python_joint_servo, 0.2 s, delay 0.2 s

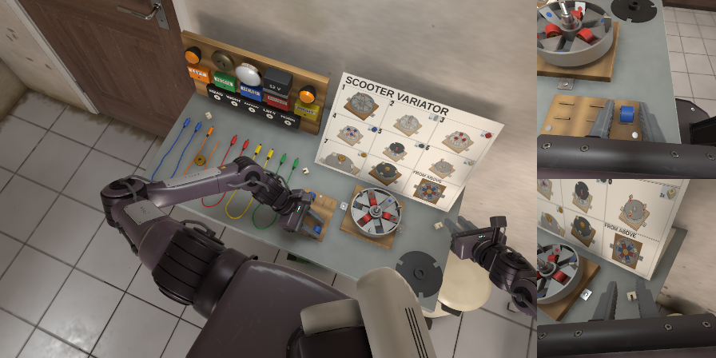R joints 79 71 -112 109 -11 -5 -103, 537 -205 117, 57 49 -66, 65 -76 0, 25. L joints 13 58 -45 108 -47 2 -153, 371 105 34, 9 -73 -68, -99 -12 0, 33. Torso joints 795. Base. Camera 28 48 1093, 35 22 -91, 50 -86 -1
right.servo_j([1.381, 1.242, -1.959, 1.909, -0.190, -0.091, -1.806])
right.gripper.move(0.025)
left.servo_j([0.225, 1.010, -0.781, 1.889, -0.821, 0.039, -2.671])
left.gripper.move(0.033)
torso.move(0.795)
base.move(0.000, 0.000, 0.000)

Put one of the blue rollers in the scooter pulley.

left.gripper.move(0.013)
